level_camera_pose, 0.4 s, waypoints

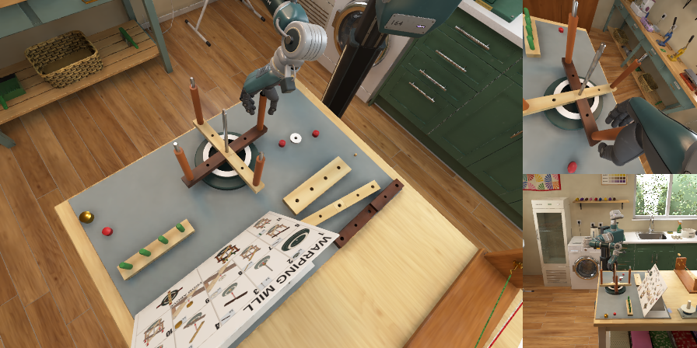R 49 564 453, 17 98 -9, -96 19 19, 36, tips 15 21 124, 21 72 126, 4 73 125, -13 79 122, -28 81 109. Base. Camera 726, 8 91 41, 100 -9 0
R512641363517598491404519519036t500500500i500500500m500500500r500500500l500500500 B500500500

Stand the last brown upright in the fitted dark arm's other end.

R512640364514599495403515518036r500494500l500495500
